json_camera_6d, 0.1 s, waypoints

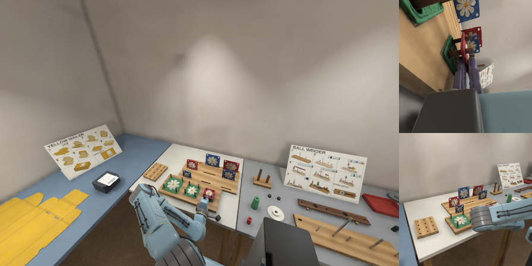R 50 406 832, 34 -46 82, 1 -87 -50, 6. Base. Camera 817, 0 -87 -50
{"arm": {"position": [0.050, 0.406, 0.832], "rotation": [-0.939, -0.179, 0.292, 0.011, -0.868, -0.496], "gripper": 0.006}, "base": [0.000, 0.000, 0.000]}

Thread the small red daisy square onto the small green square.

{"arm": {"position": [0.050, 0.410, 0.834], "rotation": [-0.938, -0.181, 0.295, 0.009, -0.866, -0.500], "gripper": 0.000}, "base": [0.001, 0.000, 0.000]}
